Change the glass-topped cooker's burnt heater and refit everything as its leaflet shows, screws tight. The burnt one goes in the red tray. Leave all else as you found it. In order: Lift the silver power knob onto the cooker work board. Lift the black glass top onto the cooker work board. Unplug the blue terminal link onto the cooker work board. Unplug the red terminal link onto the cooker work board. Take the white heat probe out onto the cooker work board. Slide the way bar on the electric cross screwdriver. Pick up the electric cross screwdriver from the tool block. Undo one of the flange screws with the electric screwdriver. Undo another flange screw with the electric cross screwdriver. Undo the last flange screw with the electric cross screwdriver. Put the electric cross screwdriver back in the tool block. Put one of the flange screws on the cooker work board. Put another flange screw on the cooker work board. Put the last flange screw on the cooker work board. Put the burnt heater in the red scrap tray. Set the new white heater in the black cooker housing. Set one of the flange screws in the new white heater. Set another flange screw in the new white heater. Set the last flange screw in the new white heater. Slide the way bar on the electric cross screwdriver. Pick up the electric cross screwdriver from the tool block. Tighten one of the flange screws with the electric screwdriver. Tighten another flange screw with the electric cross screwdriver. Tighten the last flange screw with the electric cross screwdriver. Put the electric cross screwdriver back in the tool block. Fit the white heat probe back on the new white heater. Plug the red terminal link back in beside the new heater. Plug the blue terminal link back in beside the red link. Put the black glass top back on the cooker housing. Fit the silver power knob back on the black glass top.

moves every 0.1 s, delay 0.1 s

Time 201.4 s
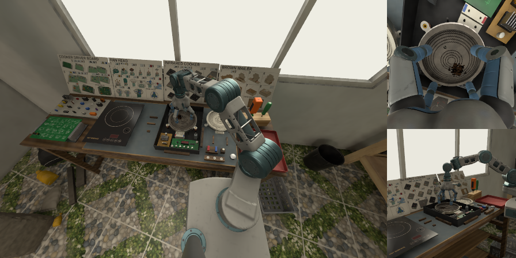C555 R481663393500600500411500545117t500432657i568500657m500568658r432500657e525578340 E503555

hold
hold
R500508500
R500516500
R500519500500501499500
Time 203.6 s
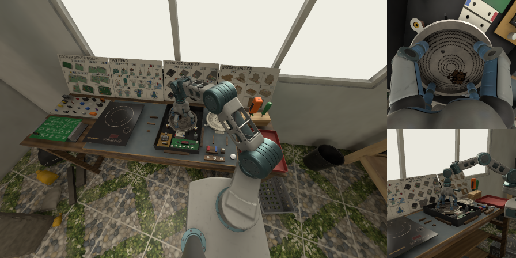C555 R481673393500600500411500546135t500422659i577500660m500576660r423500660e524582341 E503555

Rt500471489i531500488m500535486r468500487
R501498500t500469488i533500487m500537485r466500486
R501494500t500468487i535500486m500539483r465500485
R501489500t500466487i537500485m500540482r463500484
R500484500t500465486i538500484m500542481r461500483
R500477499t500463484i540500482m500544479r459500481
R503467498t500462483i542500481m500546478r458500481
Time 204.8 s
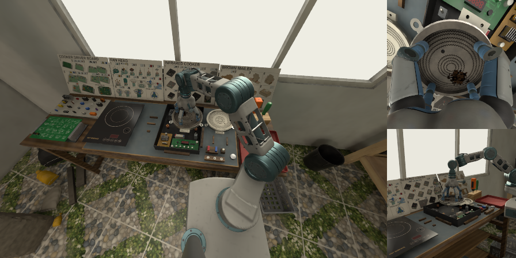C555 R492658386500600501411500546135t500422660i577500660m500576660r423500660e535571332 E503555

R545498471i551500472m500553471r449500472
R546498470i552500471r448500471
R546499470
R546499471
R547499472
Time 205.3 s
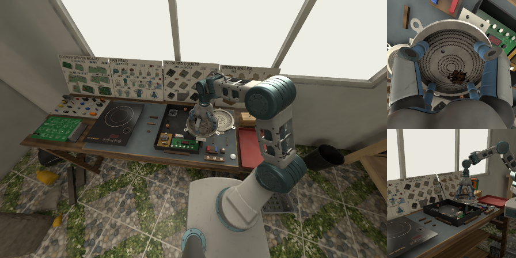C555 R518658369500600501411499546135t500422660i577500660m500576660r423500660e556559313 E503555

R548499474499500500500
R548499475r448500472
R549500478
R550501480
R552501482
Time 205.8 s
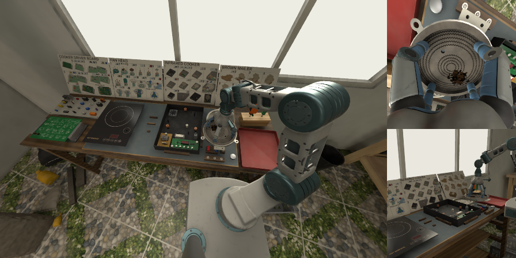C555 R541658357499600501411499546135t500422660i577500660m500576660r423500660e568554301 E503555

R552502484e521497476
R552503486e519500480
R553503488
R553503490500501500500
R553503490
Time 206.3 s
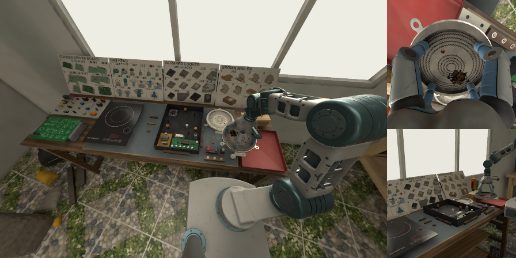C555 R569660349499600500411499546135t500422660i577500660m500576660r423500660e579553291 E503555

R553503489
R553503489
R548507491
R539513492
R526519495
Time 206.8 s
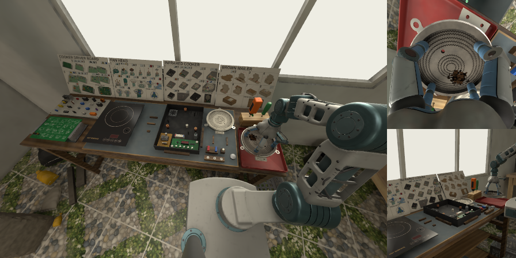C555 R597663343499600500411499546135t500422660i577500660m500576660r423500660e588554287 E503555

R513521497
R504516499
R500507500
R499500500500501500500
hold
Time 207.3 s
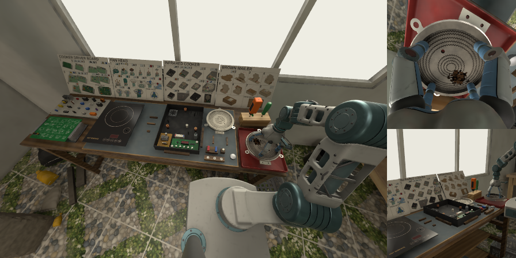C555 R604672342499600500411499546135t500422660i577500660m500576660r423500660e592557291 E503555

hold
R502507500
R504516500499500500500e504509507
R503520500
R501519499
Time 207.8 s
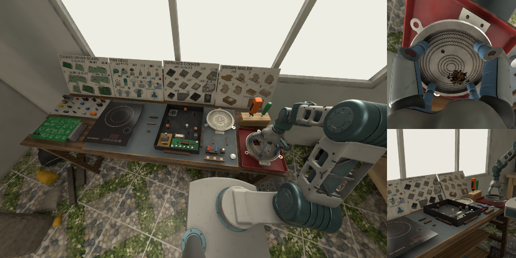C555 R605675342499600500412499547135t500422660i577500660m500576660r423500660e593559293 E503555

R500515500
R500511500
R500505500
R499501499
hold
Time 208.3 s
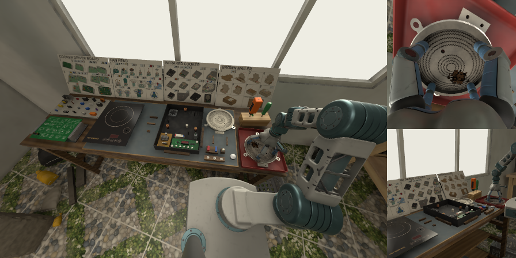C555 R605682342500600500412500547135t500422660i577500660m500576660r423500660e594562297 E503555

hold
hold
Rt500480492i526500489m500526489r475500489
Rt500499497i503500496m500503496r498500496
Rt500504497i497500497m500498497r503500497
Rt500506499i499500499m500498499r502500499
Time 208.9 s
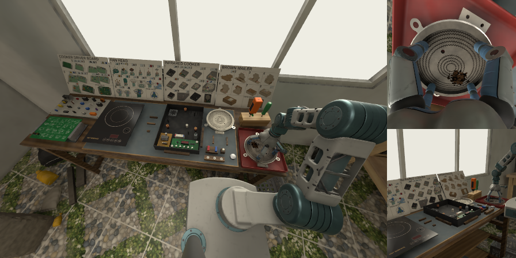C555 R605683341500600500412500547134t500422658i577500658m500576658r423500657e594562297 E503555

Rt500505500i495500500m500496500r505500500
Rt500507501i489500501m500488501r512500501
R500498500t500516500i473500500m500472500r528500500
R500489500t500501500i499500500m500498500r502500500
R500478500t500499500i503500500m500505500r495500500
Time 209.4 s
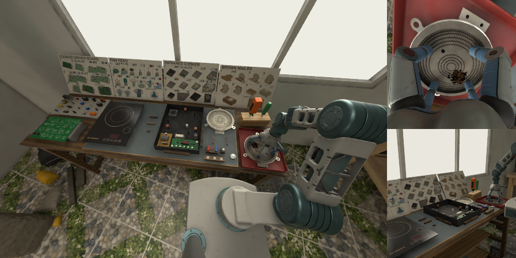C555 R605682342499600499412499547102t500437658i560500658m500558658r441500658e594562297 E503555

R498465501
R493458502
R478466507
R462480511
R452492515
